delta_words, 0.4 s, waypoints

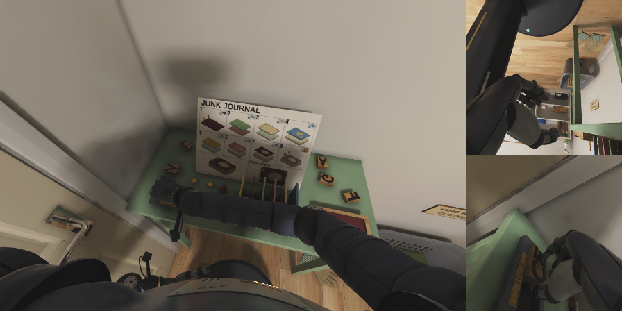R -244 628 285, -17 88 45, -93 -29 20, 29, tips 15 16 124, 15 76 125, 6 44 73, -10 41 65, -21 39 59. L -79 692 28, 94 -5 33, -21 -86 46, 50, tips 15 -14 124, 21 -79 125, 4 -79 125, -12 -80 122, -27 -82 109. Base. Head 5 54. Camera 663, 0 81 59, 100 0 0

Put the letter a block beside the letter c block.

R right 22 up 41 away 5 tipnear 5 cw 1 open 17t501489500i500511500m500500501r500500500l500500501 L up 1 tipaway 1 open 1t500500500i500500500m500500500r500500500l500500500 B500500500 E500500
